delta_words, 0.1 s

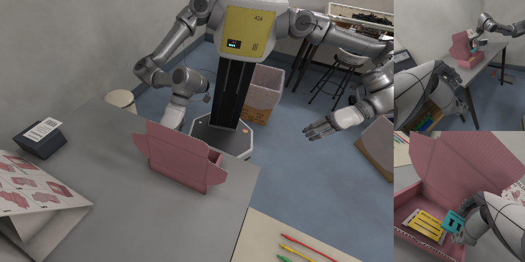R -48 576 463, -1 100 -1, -42 -2 -91, 46, tips 13 17 134, 25 79 136, 7 80 135, -12 80 131. L 466 523 508, -37 91 20, 81 21 54, 54, tips 13 -16 134, 25 -86 136, 6 -86 135, -11 -86 131. Base. Camera 1484, 5 74 67, 100 -6 0

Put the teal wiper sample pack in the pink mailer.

R right 40 down 11 near 20 tipaway 0 close 15t501522496i499488498m499493499r500497499 L right 0 tipaway 0 open 1t500500500i500500500r500499500 B500500500
